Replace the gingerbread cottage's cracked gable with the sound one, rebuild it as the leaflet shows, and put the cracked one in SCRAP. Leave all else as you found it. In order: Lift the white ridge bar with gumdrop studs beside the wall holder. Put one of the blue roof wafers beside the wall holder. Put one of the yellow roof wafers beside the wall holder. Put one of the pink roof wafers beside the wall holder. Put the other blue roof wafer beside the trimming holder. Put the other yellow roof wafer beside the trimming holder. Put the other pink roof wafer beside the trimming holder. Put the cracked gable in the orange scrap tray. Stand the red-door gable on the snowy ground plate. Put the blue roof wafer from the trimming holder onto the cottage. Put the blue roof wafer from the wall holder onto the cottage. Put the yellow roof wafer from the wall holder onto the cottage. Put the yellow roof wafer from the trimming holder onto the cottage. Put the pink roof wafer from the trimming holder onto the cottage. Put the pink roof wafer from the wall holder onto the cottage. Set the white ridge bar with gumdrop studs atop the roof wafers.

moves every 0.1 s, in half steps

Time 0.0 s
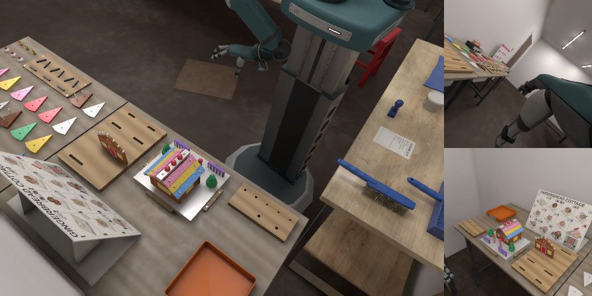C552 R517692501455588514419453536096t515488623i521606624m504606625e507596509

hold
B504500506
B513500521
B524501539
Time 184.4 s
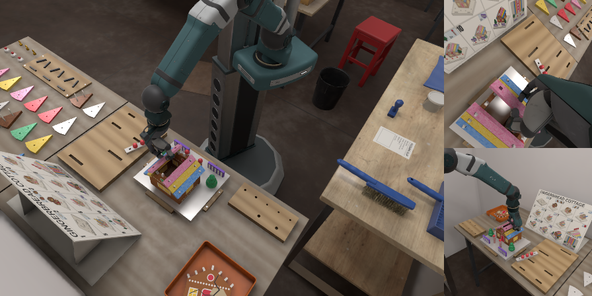C552 R471704392548580465434560545009t518530606i518563608m507545563e517596455

R500500500500500500500
hold
hold
R502504500498498500500
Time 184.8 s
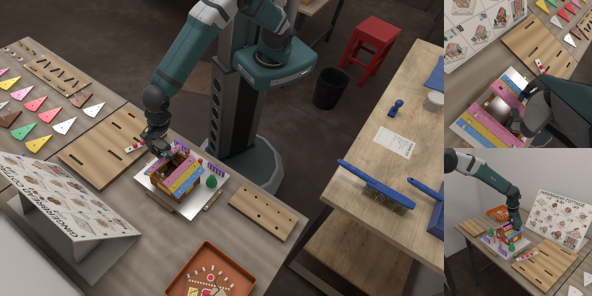C552 R471704392548580465434560545009t518530606i518563608m507545563e517596455

R504506499498496502500
R504506499498496502500
R502506498
R502504498
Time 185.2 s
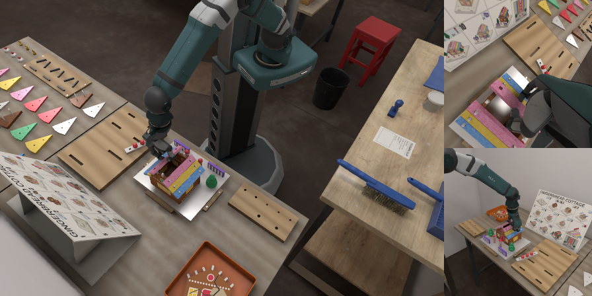C552 R471705392548580465432560543009t518530606i518563608m507545563e517596454

R503504496
R505504497
R504506499
Rt498504498
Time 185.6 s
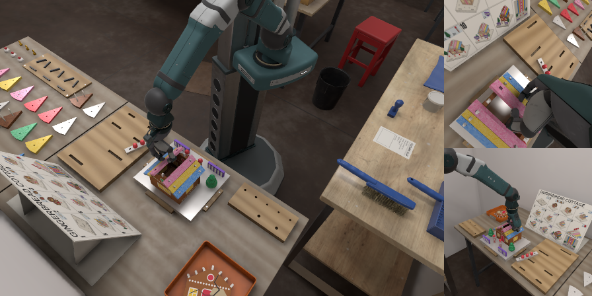C552 R472706391548580465432560543009t518530606i518563607m507545563e517596454

hold
hold
Rt500502499i501497499
R502502498t501500500i500499500
Rt500498500i500502500
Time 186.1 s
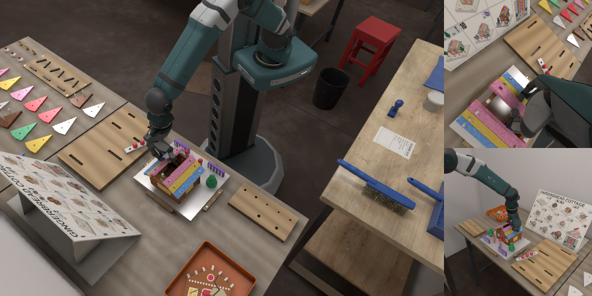C552 R472706391548580465432560543009t518530607i518563607m507545563e517596454

Rt499495500i499504500
Rt499493500i499507500m500499503
R500502500t499494500i499508501m500499507
Rt500498500i499508501m500498507
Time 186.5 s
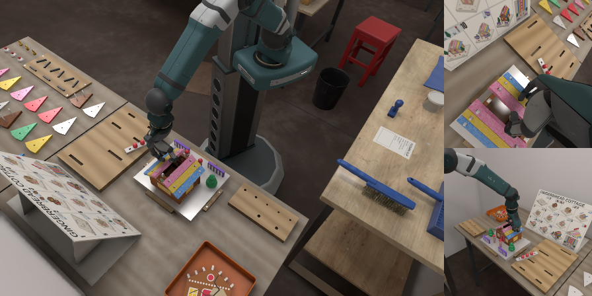C552 R472706391548580465432560543018t517523607i517568607m507544566e517596454

Ri499506501m500500506
R498496502m499500505
R491484507t499501500
R486478510i500500501
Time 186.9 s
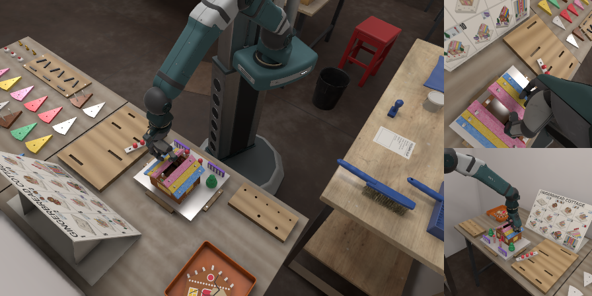C552 R471705392548580465432560543021t517523607i516574608m506543573e517596455

R488478510i500497500m500500501
R493486507
R496494501
R498498500i500499500
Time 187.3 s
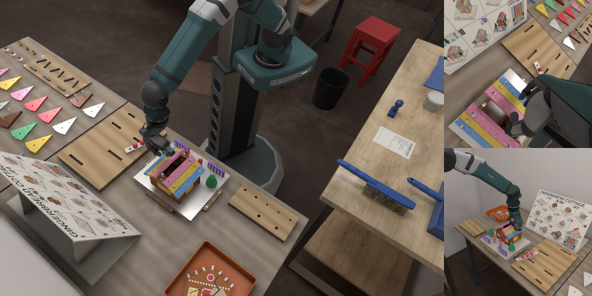C552 R469702393548580465432560543019t516523607i517571608m506543574e517595456

hold
hold
Rt501499501i500501502m500500501
Rt501494508i499508510m500501511
Rt502482516i501521517m499510532
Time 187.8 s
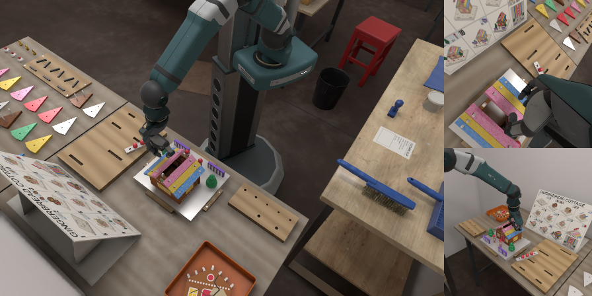C552 R469702393548580465432560543025t517520612i516576615m506543581e517595456

Rt499471515i502526514m498538547
Rt500472508i504521506m498559538
Rt498482501m499552518
Rt498492499i503507499m500526502
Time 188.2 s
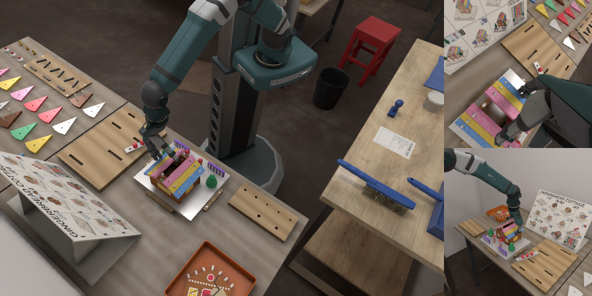C552 R469702393548580465432560543096t517489624i520602625m504601626e517595456

Rm500510499
hold
R497500504498496502500t500509501i500489501m500490500
R494500513495488505500m500489500
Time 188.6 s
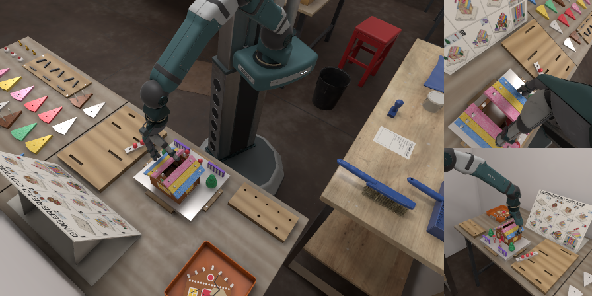C552 R469702393548580465432560542096t515490624i521602625m504603626e517594456

R489500523493480509500t500508501i500495500m500491500
R486500528490474513500t500505500i500498499
R483500532489470517500t500508501i500497500m500498500
R483500534491470519500t500502500i500499500m500499500
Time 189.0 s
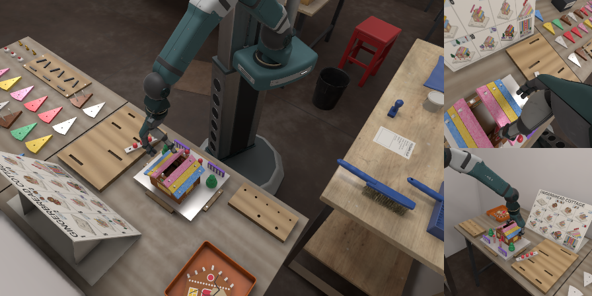C552 R466702400546583469419554522076t516502625i521593625m504594626e518591461

R483502534493470519500
R481504534493470521500
R483506534495470521500
R483504534497470522500
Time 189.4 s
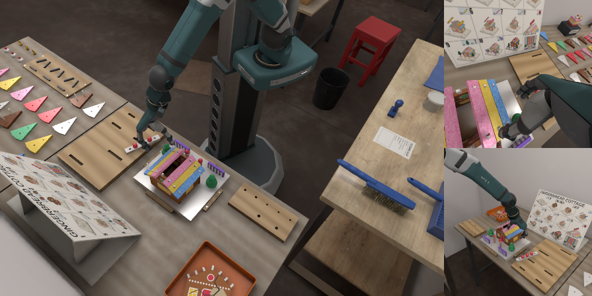C552 R462703406540588474410543503078t516500624i521594626m504594626e519588466

R483506532497472522500
R483506532499472524500
R485508534500472524500
R485510534500474524500
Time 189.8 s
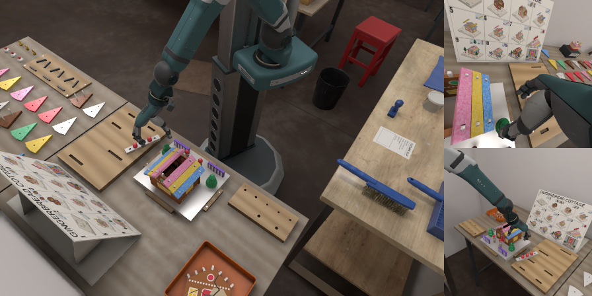C552 R458705414528594482405524481078t516500624i521594626m504594626e519585469

R485512532502474525500
R485514532504474525500
R485518532504474527500
R485520532506476527500
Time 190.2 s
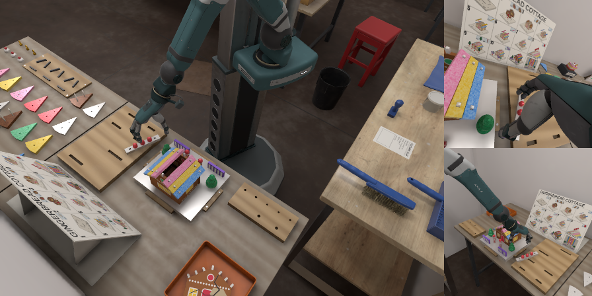C552 R454708421512599488407507463078t516500624i521594626m504594626e518585472

R487520531508476527500
R487522531508476527500
R487522531508478525500
R488520529509482524500
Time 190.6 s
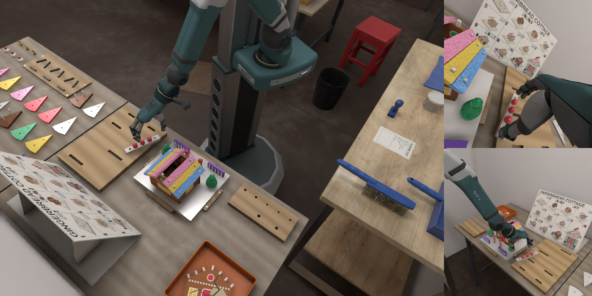C552 R451713428494600495415493448078t516500624i521594626m504594626e515587472

R488516525507484521500
R493512517506488515500
R497508510505494509500
hold
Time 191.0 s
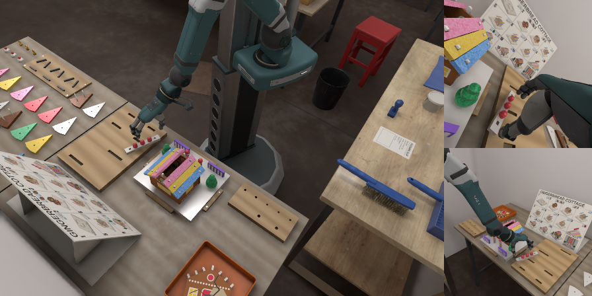C552 R449715431485599499420487441078t516500624i521594626m504594626e513588472

hold
hold
R500514500
R500530500
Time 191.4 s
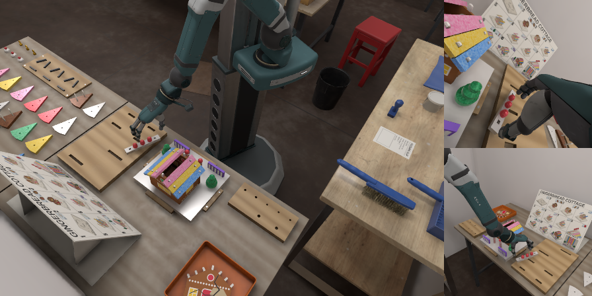C552 R449716431485599499420487441078t516500624i521594626m504594626e512589472

R500536500
R500534500
R500530502
R500524500
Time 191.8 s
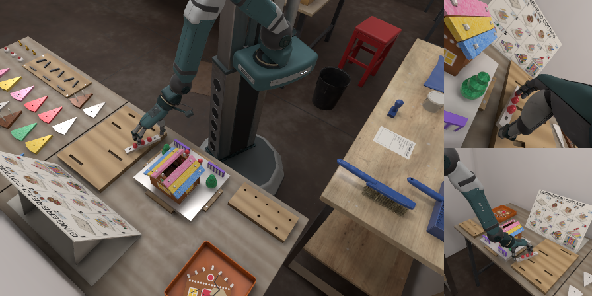C552 R449724431485599499420487442078t516500624i521594626m504594626e508594469

R500520500
R500516500
hold
Rt500505500i500496500m500495500
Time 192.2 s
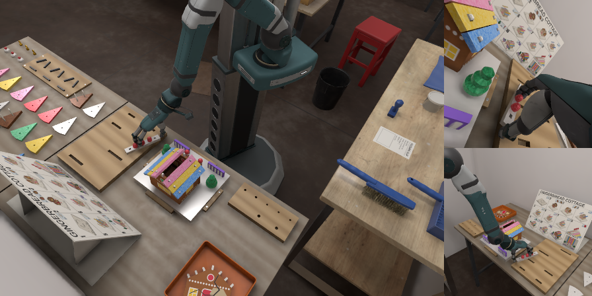C552 R449727431485599499420487442078t516500624i521594626m504593626e506596468

hold
R500500498i500496500m500495500
R498500498t499500500i501500500m500500499
Rt500504500i500499500m500500499
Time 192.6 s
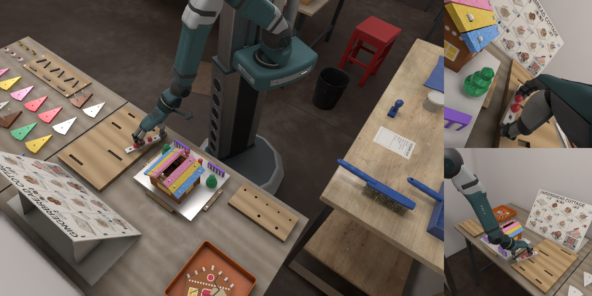C552 R449727431485599499420487441073t515503624i521591625m504590625e506596468

hold
Ri500498500m500499500
Ri500497500m500498500
hold
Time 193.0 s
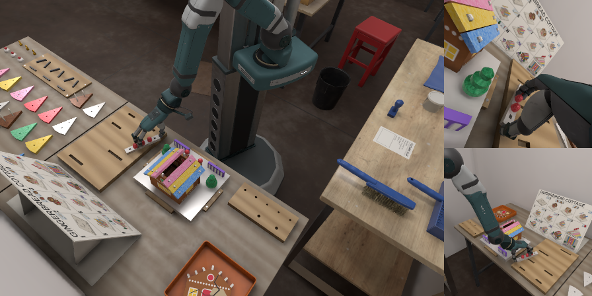C552 R449727431485599499420487441072t515504624i521591625m504590625e506596468

hold
R500498500
R500490500
R502482500
R502472500
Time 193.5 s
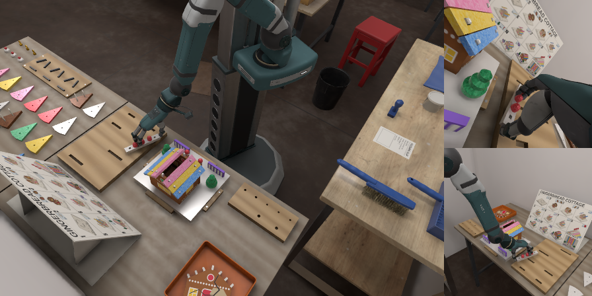C552 R449725431485599499420487441072t515504624i521590625m504590625e507595469

R500470500i499498500
R498480500
Rm501498500
R500498500
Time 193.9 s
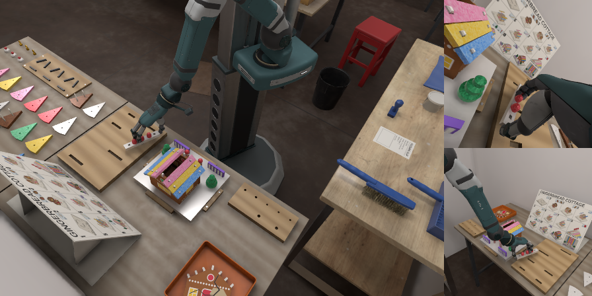C552 R449721431485599499420487442072t515504624i521591625m504590625e509592470

hold
Rm500499500
hold
R500498498
R505484493498498502500
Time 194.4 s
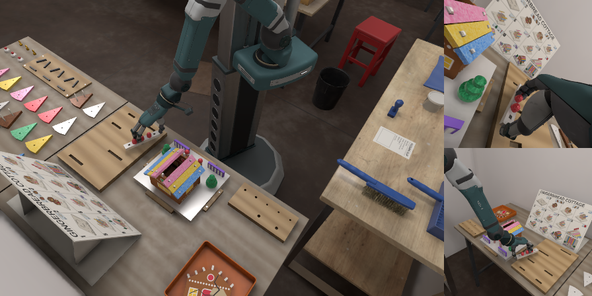C552 R449720431485599499420487441072t515503624i521591625m504590625e509592470

R512468486498496502500
R531458466498492500500
R548452446498486498500
R556450435498484498500
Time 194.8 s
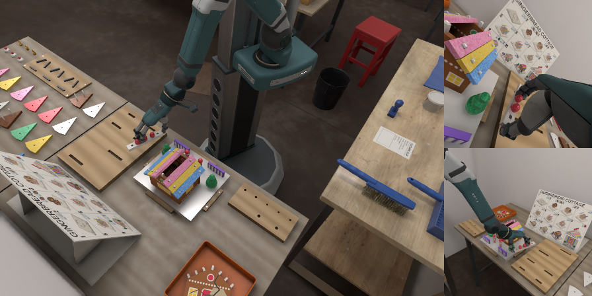C552 R455712424484599496424486437072t515503624i521591625m504590625e517586471

R558448432498482498500
R561448430498482498500
R563448428498482498500
R563448426498482498500
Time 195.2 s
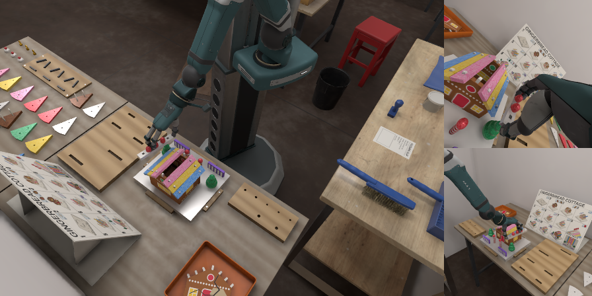C552 R467701410486599494432486428072t515503624i521591625m504590625e527580471

R563448428498482498500
R560454432498484498500
R554464437498486498500
R537492457498490498500
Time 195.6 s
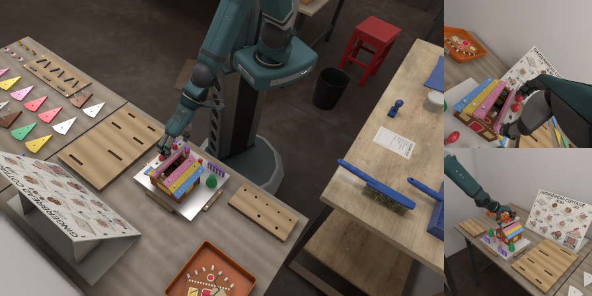C552 R479692396488599491441486420072t515503624i521591625m504590625e535577471

R517518478
R507522493
hold
hold
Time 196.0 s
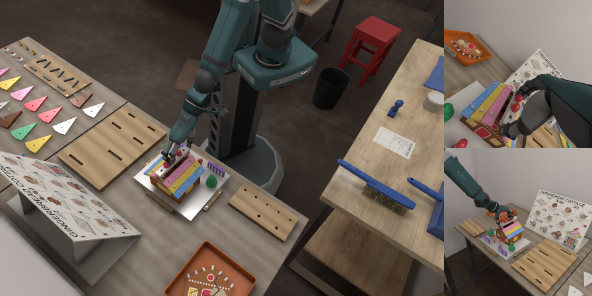C552 R481695393489599491443486419072t515504624i521591625m504590625e535579468

hold
hold
hold
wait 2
R498504500502498500500
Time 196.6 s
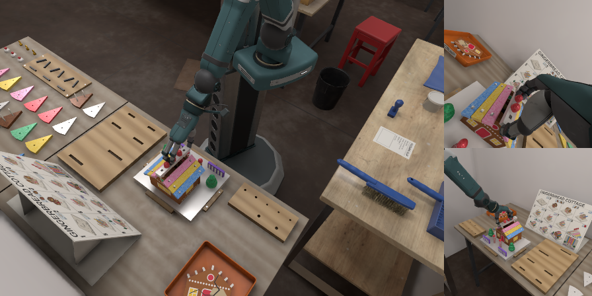C552 R481695393489599491443486419072t515504624i521591625m504590625e535579468

R498508500
R500508500
R500504500
R500504500
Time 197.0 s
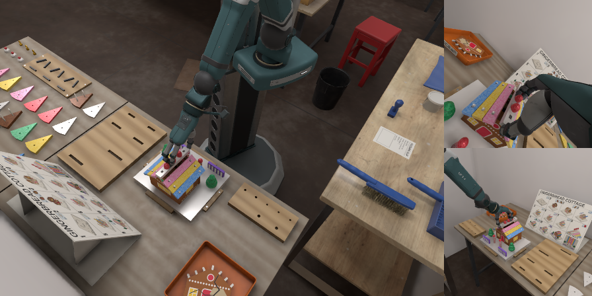C552 R481696393489599492443487419072t515503624i521591625m504590625e534579467

R500506500
R500508500
R500508500
Rt501504500
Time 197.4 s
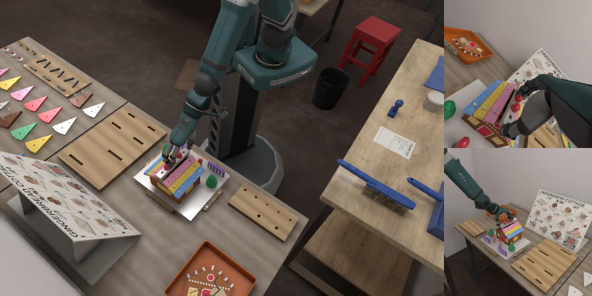C552 R481698393489599492443487419072t515503624i521591625m504590625e533580466

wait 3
Rt500504500
hold
R500502502
R500506502
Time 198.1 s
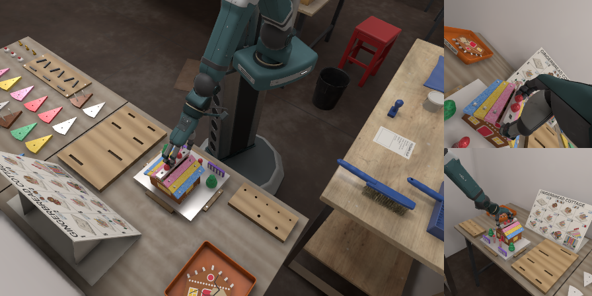C552 R481698393489599492443487419071t516504624i521591625m504590625e533580466

R500512500
Rt499503500
Ri500498500
R500500502t500501500i500499500m500499500
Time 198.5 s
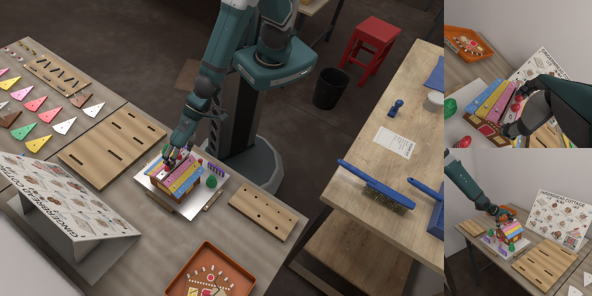C552 R481700393489599492443487419072t516503624i521591625m504590625e533581465

R502496502t501499500i500501500m500501500
R500478500t501497500i500504500m500504500
R497456495498500502500t500496500i500504500m500504500
R488450486493502503500t500496500
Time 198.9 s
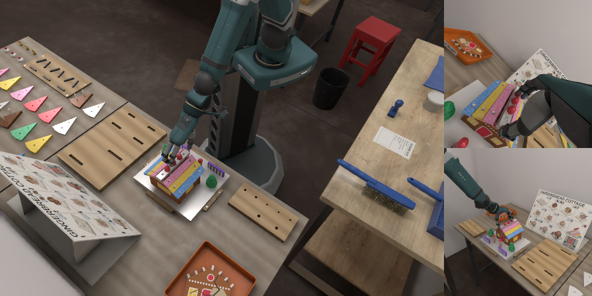C552 R481695393489599491443486419077t516501624i521594625m504593625e534579468

R478458472489502504500t499498500i500500501
R470472459487502506500t499500500i500499500
R465482452485504508500
R464490454483504508500
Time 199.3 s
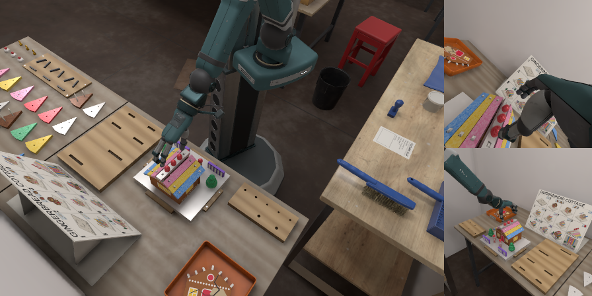C552 R475688385484597482442476422080t515499624i521593625m504594625e534580467

R468496459483504508500
R479508475
R493520491
R500520500
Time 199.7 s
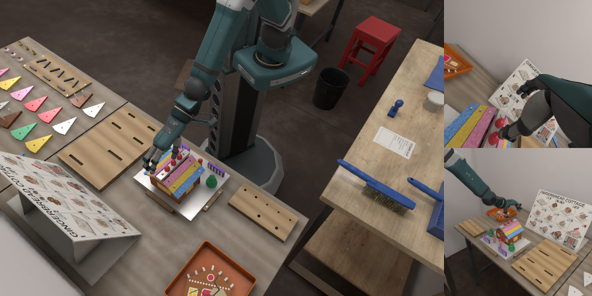C552 R470689379481595476442469425079t515499624i521594625m504594625e530583463

R500514500
R500506500
hold
hold
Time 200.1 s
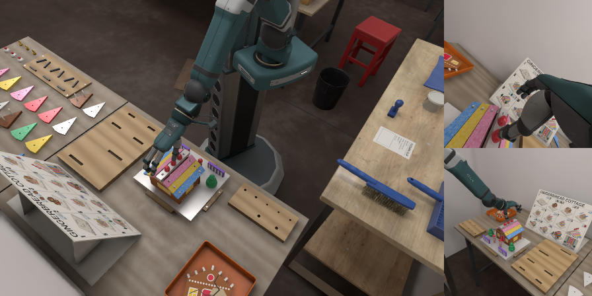C552 R470691379481595475442469425079t515500624i521594625m504594625e530584462

Rt500501501
hold
hold
R503486505t500494500i500506500m500505500
R508466511t500486497i500511499m500513500
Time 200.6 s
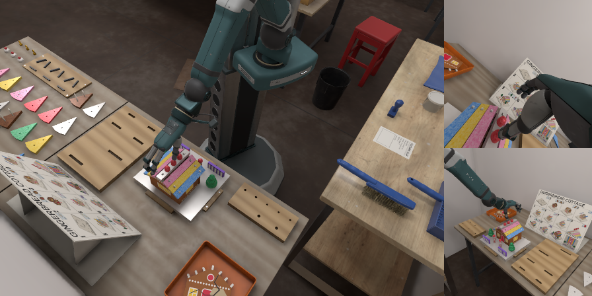C552 R470689380481595476442469425085t515497625i521597625m504597625e530583463

R524452532i500510499
R541450554t500493499i500506499
R549450566
R547452565500500500500
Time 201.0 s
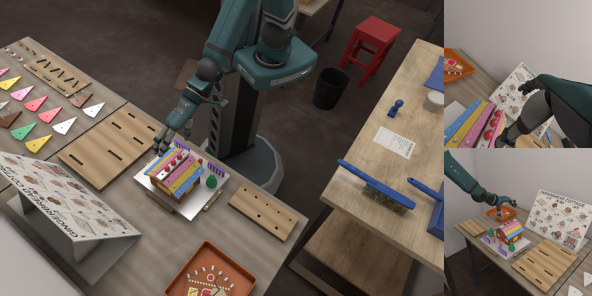C552 R479678391480595475442468425096t515487623i521606624m504607625e539575474

R537462552
R525476534
R512490516
R503496505
